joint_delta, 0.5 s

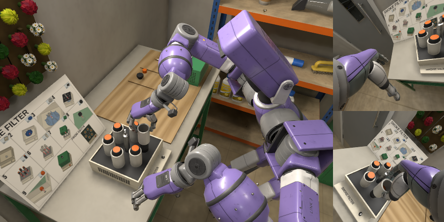R joints 144 22 -96 104 75 -89 89, 532 -9 198, -1 -2 -100, 99 -15 -1, 38, tips 15 18 124, 24 71 125, 7 71 125, -10 43 56. L joints 122 68 -68 120 73 -87 50, 504 253 202, 0 0 -100, -100 0 0, 96, tips 15 12 123, 21 -106 124, 4 -106 125, -13 -107 122. Torso joints 365. Base. Camera 536 566 882, -11 -69 -72, -99 11 4

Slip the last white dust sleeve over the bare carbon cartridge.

R452503465532441526546485t501517496i499493498m500491497r500500500 B500500500
